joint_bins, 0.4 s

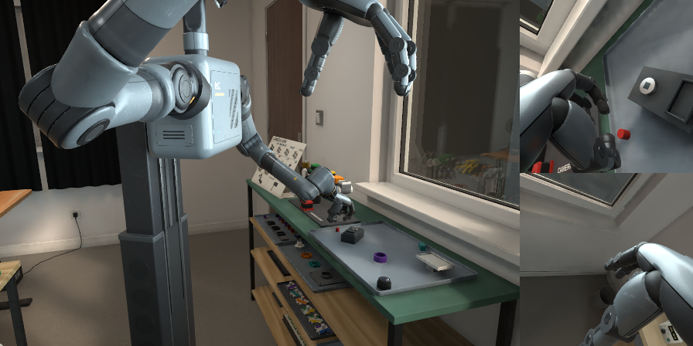R joints -1 81 41 103 -102 95 -165, 457 -441 523, 0 0 -100, 98 -18 0, 96, tips 17 -13 122, 29 106 123, 6 107 125, -18 107 121. L joints -8 50 -37 109 -9 -83 88, 408 390 48, -15 24 -96, -71 -70 -6, 13, tips 17 -25 107, 26 -67 109, 6 -43 75, -13 -40 67. Torso joints 807. Base. Camera 465 -928 515, -25 94 -21, 97 26 -2

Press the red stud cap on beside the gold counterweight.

128 128 128 128 128 128 128 255 128 128 128 128 128 128 128 128 128 128 128 128 125 129 124 122 122 142 129 37 128 128 128 128 128 128 128 128 128 128 128 128 128 128 128 128
